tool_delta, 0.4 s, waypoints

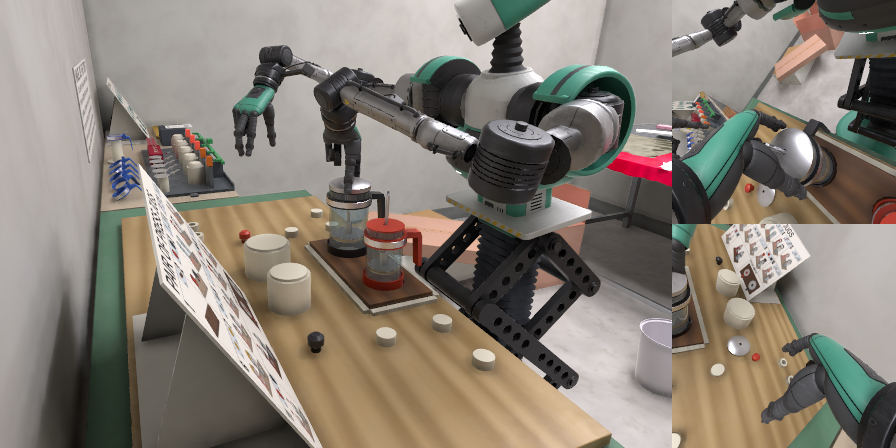R -178 242 1131, 0 100 0, -45 0 -89, 96, tips 15 -9 124, 24 101 126, 6 103 126, -10 41 66, -22 39 60. L 33 278 971, 2 100 1, -12 1 -99, 96, tips 15 10 124, 24 -100 126, 7 -104 125, -10 -40 62, -22 -40 56. Base. Camera 466, 0 36 93, 100 -1 0

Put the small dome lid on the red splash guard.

R501501501500500501498t500503501i500500500m500498500r500500500l501500499 L500500498500500500499t500500500i500496499m500500500r500500503l500500503 B500500500
